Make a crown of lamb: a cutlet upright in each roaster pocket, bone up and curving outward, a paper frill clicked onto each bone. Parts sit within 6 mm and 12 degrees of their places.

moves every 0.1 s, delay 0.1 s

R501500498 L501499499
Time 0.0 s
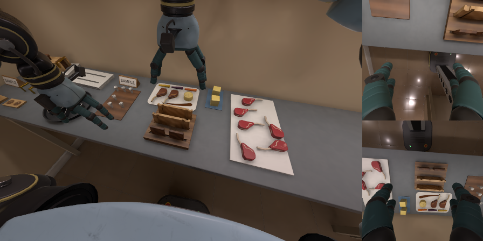C553 R500548321500600500401500517112t519434631i519566631m481566631r481434631e562508278 L429575308500600500599500483112t519566631i519434631m481434631r481566631e379536252 E510553

E492499
E474496
R501499499 E458494
E457494
hold
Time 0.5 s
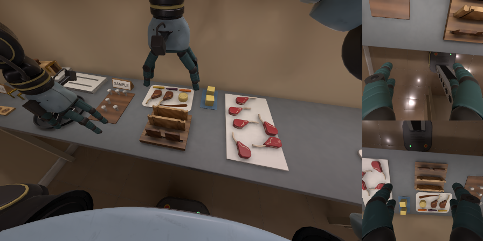C552 R494549321500600500400500510112t519434631i519566631m481566631r481434631e559508282 L423576302500600500600500490112t519566631i519434631m481434631r481566631e378536243 E506552

hold
hold
hold
hold
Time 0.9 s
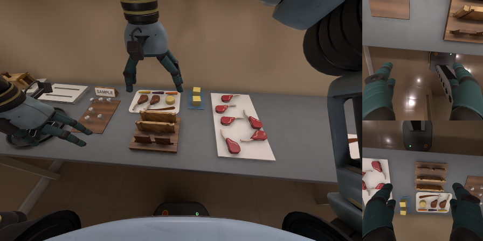C552 R484549319500600500400500499112t519434631i519566631m481566631r481434631e553508288 L416576293500600500600500501112t519566631i519434631m481434631r481566631e377537230 E500552

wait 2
B503502502
B511507509
B523515520
B536523532
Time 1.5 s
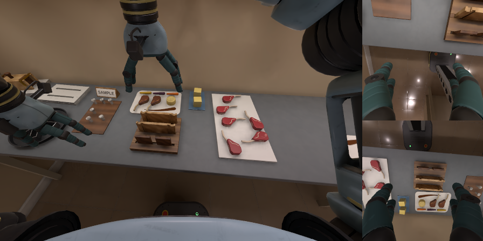C551 R484548320500600500400500499112t519434631i519566631m481566631r481434631e553508288 L416575294500600500600500501112t519566631i519434631m481434631r481566631e377537231 E500552

B545529539
B550533543
B550533543
L501499497 B546530540
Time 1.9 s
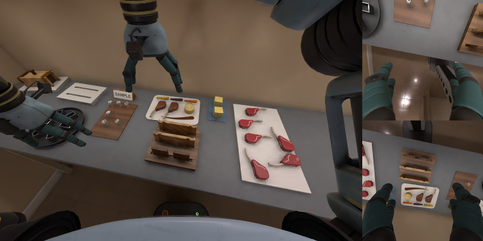C552 R484549320500600500400500499112t519434631i519566631m481566631r481434631e555508284 L416576293500600500600500501112t519566631i519434631m481434631r481566631e379537228 E500552

B537524533
B526517523
B513508511
hold
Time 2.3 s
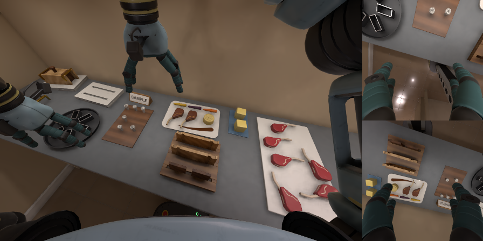C552 R485549318501600500400501499112t519434631i519566631m481566631r481434631e556508285 L417576292501600500600499501112t519566631i519434631m481434631r481566631e379536227 E500552

hold
hold
hold
hold
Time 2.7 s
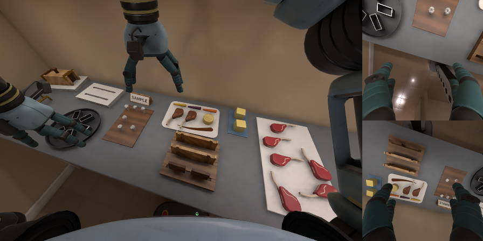C552 R484548319500600500400500499112t519434631i519566631m481566631r481434631e553508289 L416576293500600500600500501112t519566631i519434631m481434631r481566631e376537230 E500552

hold
hold
hold
hold
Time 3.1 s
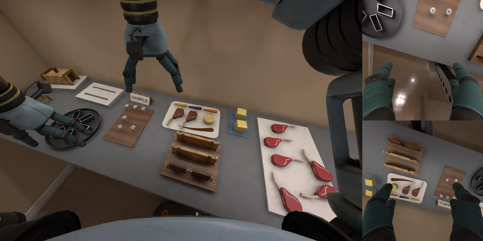C552 R485549319500600500400500499112t519434631i519566631m481566631r481434631e553508288 L416576293500600500600500501112t519566631i519434631m481434631r481566631e377537229 E500552

hold
hold
hold
R509502500500503500500t500509500i500491500m500491500r500509500 L504498500500500499500t500490500i500510500m500510500r500490500
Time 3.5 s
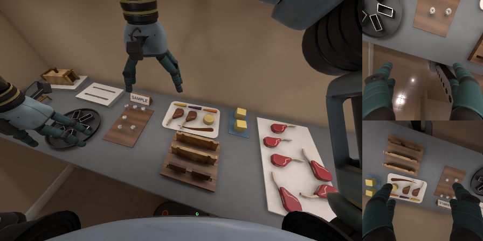C552 R484549319500600500400500499112t519434631i519566631m481566631r481434631e553508288 L416576293500600500600500501112t519566631i519434631m481434631r481566631e377537229 E500552

R520505501500506500500t500512500i500488500m500488500r500512500 L508496501t500488500i500512500m500512500r500488500
R538512504500513500500t500511500i500489500m500489500r500511500 L516494503500501497500t500489500i500511500m500511500r500489500e497517523
R555518506500519500500t500511499i500490499m500490499r500510499 L523492506499502495500t500489500i500511500m500511500r500489500
R568522509500524500500t500511500i500489500m500489500r500511500e561501495 L531489509499502492500t500489500i500511500m500511500r500489500e500562560
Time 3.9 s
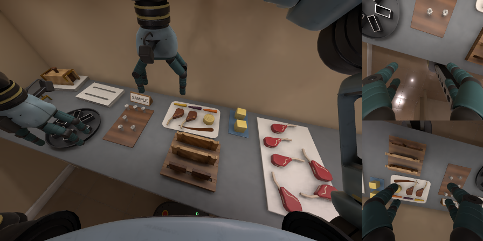C552 R492551321500600500400500508091t519447631i519554632m481554632r481446632e559508289 L419575294502600500600498500092t519553631i519446631m481446631r481554631e377539233 E500552

R575524509500526500500t500511500i500489500m500489500r500511500e564503491 L537487512498503490500t500489500i500511500m500511500r500489500e506553564
R578526510500528500500t500505500i500488500m500488500r500511500e563506486 L543484514498503489500t500489500i500511500m500511500r500489500e513532561
R580527509500529500500t500505500i500496500m500496500r500504500e562511484 L547482515498504489500t500489500i500511500m500511500r500489500e517514556
R582527509500529500500t500505500i500496500m500496500r500504500e558514481 L550481514499504488500t500489500i500511500m500511500r500489500e518505549
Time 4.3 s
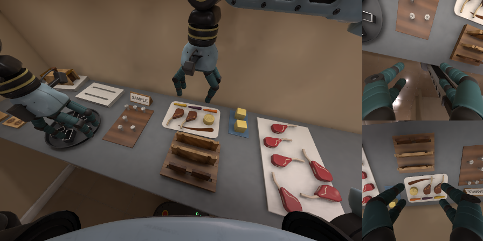C552 R516560324500600501408499538067t519458631i519541631m481541631r481458631e580509286 L431570298514599497599486497065t519539631i519458631m481458632r481542632e377555251 E500552

R583526509499529499500t500502500i500497500m500497500r500503500e554517479 L550481515499504488500t500495500i500511500m500511500r500489500e518498542
R582527510499529499500t500508499i500485498m500485498r500515498e550519477 L549482515499504487500t500495500i500505500m500505500r500495500e517492536
R582527510499530499500t500502500i500497500m500497500r500503500e546522476 L549482515499504487500t500499499m500501499r500499499e517489532
R582527510500530499500t500499500i500501500m500501500r500499500e542524475 L548482515499503487500t500494499i500506499m500506499r500494499e517488529
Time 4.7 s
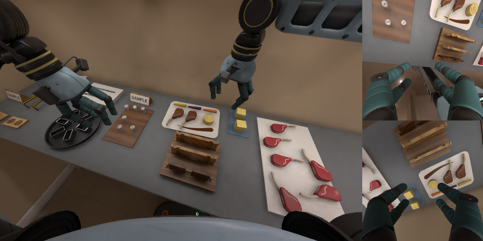C552 R543569328499600500425499567053t519464631i519534631m481534631r481466631e599514279 L448564304527596495596472493046t519531631i519468632m481468632r481532632e383556267 E500552

R582527510500529499500t500497500e539529476 L548482515500503487500t500499500i500503500m500503500r500497500e520491529
R582527510500529499500t500499500e535533478 L548482516500503486500t500496500i500506499m500506499r500494499
R582528511500529499500e530534480 L549482516500503486500t500501500i500499500m500499500r500501500
R582528511500530499500e526535481 L547483515500503486500i500499500m500499500r500501500
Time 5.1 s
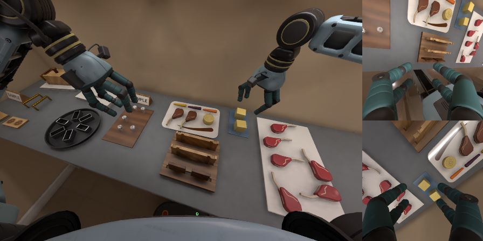C552 R570578332499600500452499588058t519462631i519537631m481537631r481463631e613524270 L464558309541591492590459489038t519527631i519473631m481473631r481527631e389553278 E500552

R582527511500530498500 L544484514500502487500
R582527510500530498500 L537486512500502489500
R581527510500529498500 L530489509500501491500
R578526509500528499500 L523496506501501493500
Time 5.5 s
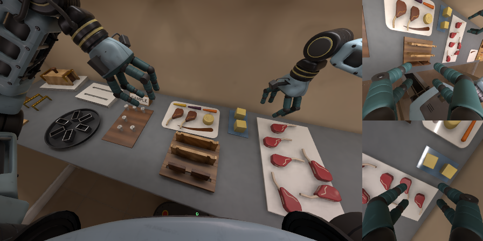C552 R597588336499600500484500599058t519463631i519537631m481537631r481463631e621535264 L479553314552585490584447487041t519529631i519472631m481471631r481529631e397552286 E500552

R572526509500526499500 L517503503
R557531507501521498500 L512508500501500497500
R540537505501514498500 L507508499
R522536503501508498500e500514506 L504506498500500499500
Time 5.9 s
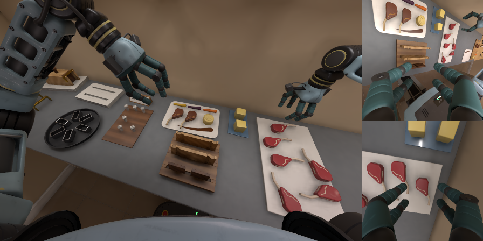C552 R619598339499600500513500599058t519463631i519537631m481537631r481463631e623540262 L485554316556582491581443486041t519529631i519472631m481471631r481529631e401553289 E500552

R510530501e500513505
R502519500
hold
hold
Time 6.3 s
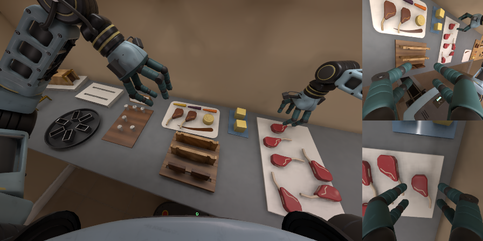C552 R623608340500600500518500598058t519463631i519537631m481537631r481463631e623544263 L486555315556582490581443486041t519529631i519472631m481471631r481529631e401554289 E500552

hold
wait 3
R499498498 L498499498
R498498498
hold
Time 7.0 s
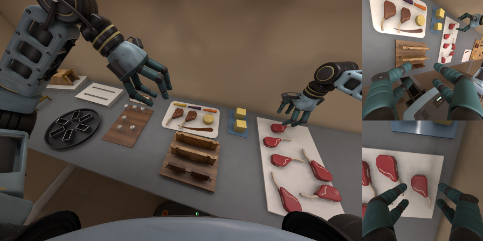C552 R623608340500600500517500598058t519463631i519537631m481537631r481463631e624544263 L486555315556582490581443486041t519529631i519472631m481471631r481529631e401554289 E500552

hold
hold
R499508497500501500500
R499518495500502500500
R499527493
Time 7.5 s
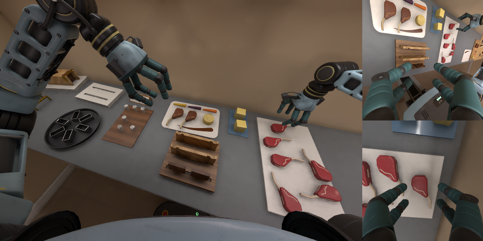C552 R623608340500600500518500598058t519463631i519537631m481537631r481463631e624544263 L486555315556582490581443486041t519529631i519472631m481471631r481529631e401554289 E500552

R499529494500502500500
R499530495
R499528497
R499523498
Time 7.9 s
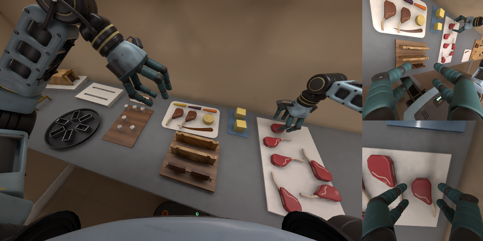C552 R623618338500600500520500598058t519463631i519537631m481537631r481463631e624547263 L486555315556582490581443486041t519529631i519472631m481471631r481529631e401554289 E500552

R499517499
R499509499
hold
hold
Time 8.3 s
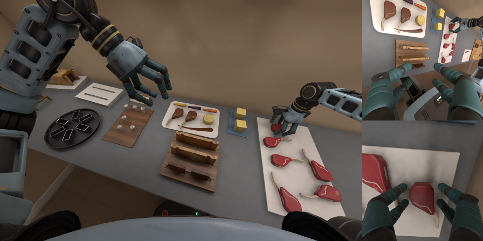C552 R623625338500600500520500598058t519463631i519537631m481537631r481463631e624549264 L486555315556582490581443486041t519529631i519472631m481471631r481529631e401554289 E500552

hold
Rt500505500i500495500m500495500r500505500
hold
Rt500505500i500495500m500495500r500505500
Rt500505500i500495500m500495500r500505500
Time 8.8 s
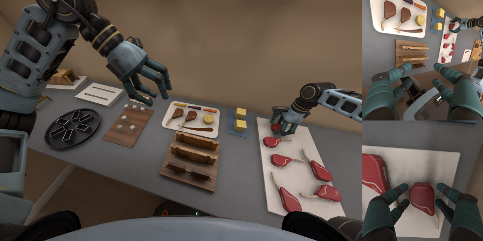C552 R623625338500600500520500598052t519466631i519534631m481534631r481465631e624549264 L486555315556582490581443486041t519529631i519472631m481471631r481529631e401554289 E500552

Rt500505500i500495500m500495500r500505500
Rt500505500i500495500m500495500r500505500
Rt500499500i500495500m500500499r500505500
Ri500495500r500501500
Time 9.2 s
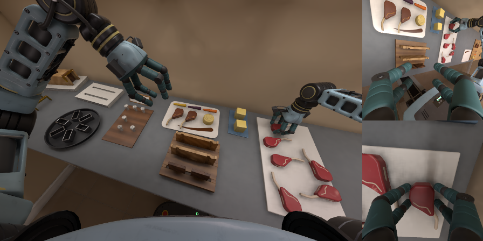C552 R623625338500600500520500598042t519471631i519529631m481531631r481470631e624549264 L486555315556582490581443486041t519529631i519472631m481471631r481529631e401554289 E500552

Ri500498500
Rt500505500i500495499m500494500r500506499
Rt500509498i500490497m500489498r500512497
Rt500511498i500486496m500485497r500516496
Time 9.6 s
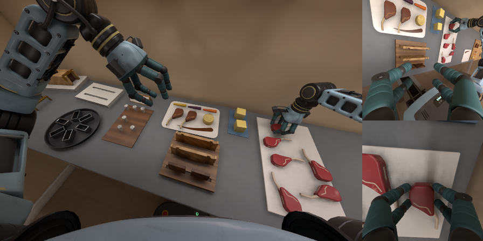C552 R623625338500600500520500598041t519470631i519527631m481531631r481470631e624549264 L486555315556582490581443486041t519529631i519472631m481471631r481529631e401554289 E500552

Rt500509498m500485497
hold
R499497499r500513497
R499490499t500505499i500492498m500490498r500509498
R499480499
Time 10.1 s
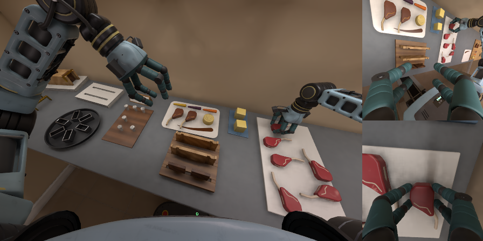C552 R623625338500600500520500598036t519473631i519525631m481530631r481473631e624549264 L486555315556582490581443486041t519529631i519472631m481471631r481529631e401554289 E500552

R499461499
R497443498500498500500e501485495
R489432497500491502500
R477431495501482505500t500506499i500489498m500488498r500511498
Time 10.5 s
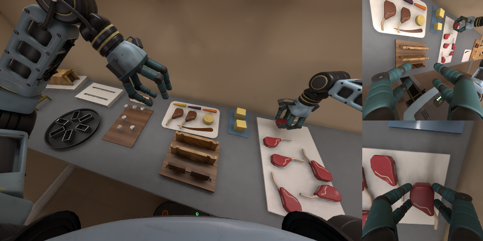C552 R623615338500600500520500598036t519472631i519525631m481530631r481473631e624547262 L486555315556582490581443486041t519529631i519472631m481471631r481529631e401554289 E500552

R462444492503469509500t500507498i500488497m500487497r500513497
R448459490505458512500t500508498m500486497
R439473489508449514500
R434481488511445514500
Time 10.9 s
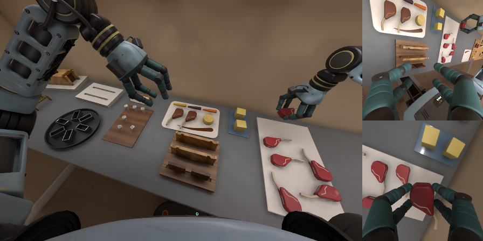C552 R610594336489599503483496599036t519473630i519525631m481530631r481473631e625543258 L486555315556582490581443486041t519529631i519472631m481471631r481529631e401554289 E500552

R432485488514444515500
R431486487517445514500
R431486487520445514500e500499499
R431486487522446514500
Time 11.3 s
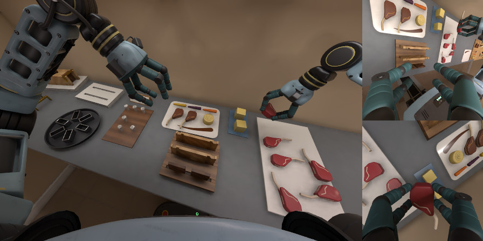C552 R588589332471596506430475567036t519473630i519525631m481529631r481473631e626544256 L486555315556582490581443486041t519529631i519472631m481471631r481529631e401554289 E500552

R431486487525447514500
R431486487527448513500
R431486487530450512500
R431486488532451512500
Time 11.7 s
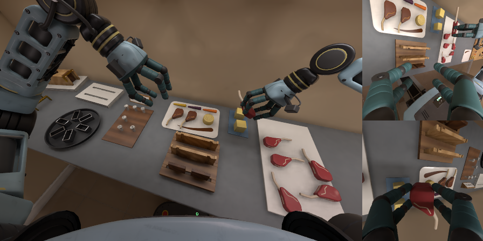C552 R565584328453588509412453506036t519473630i519525631m481529631r481473631e626544256 L486555315556582490581443486041t519529631i519472631m481471631r481529631e401554289 E500552

R431487487535453512500
R431487487537454511500e495497513
R432487487539456511500e494496515
R432486487541458510500e492497519
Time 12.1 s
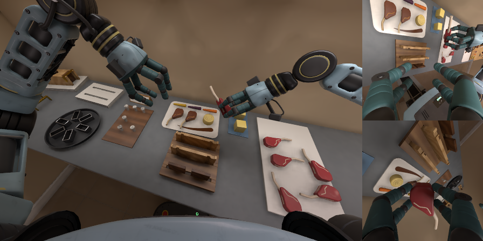C552 R542580324437577512433454443036t519473630i519525631m481529631r481473631e625545259 L486555315556582490581443486041t519529631i519472631m481471631r481529631e401554289 E500552

R433487488542461510500e491499521
R436488488541464510500e489501524
R443494490535472508500e487500525
R451500494527480506500e487500525
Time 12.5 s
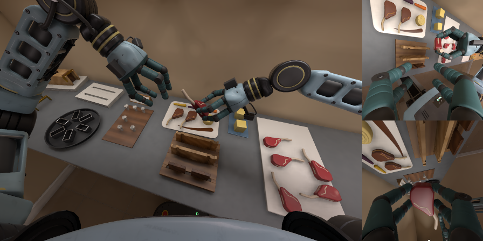C552 R520575321424564513471485405036t519473630i519525631m481529631r481473631e622543266 L486555315556582490581443486041t519529631i519472631m481471631r481529631e401554289 E500552

R462506497517489504500e486499523
R471509500
R483508500503498502500
hold
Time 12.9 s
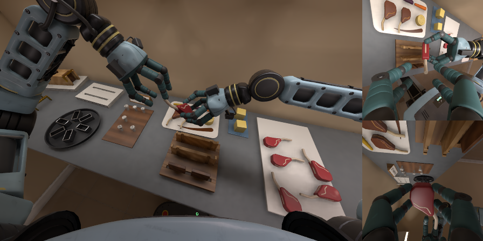C552 R507577320420558514485503401036t519473630i519525631m481529631r481473631e618543273 L486555315556582490581443486041t519529631i519472631m481471631r481529631e401554289 E500552

Rt499506499i500490497m500488497r500511497
Rt499504500i501492498m501490498r501509498
hold
R499500499t500505499
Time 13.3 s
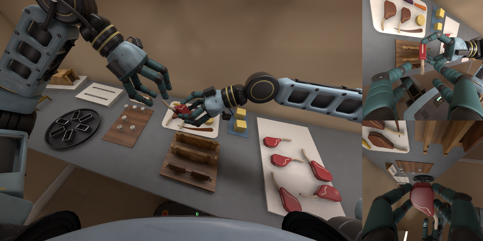C552 R506578320419557514485503401037t518472631i519525631m481529631r481472631e617543275 L486555315556582490581443486041t519529631i519472631m481471631r481529631e401554289 E500552

Rt500506499i501491498m500489498r501511498 L503505498t500495500i500505500m500505500r500495500
L509514497
L518526496499500500500t500495500i500505500
L526537495t500496500i500505500m500505500r500495500
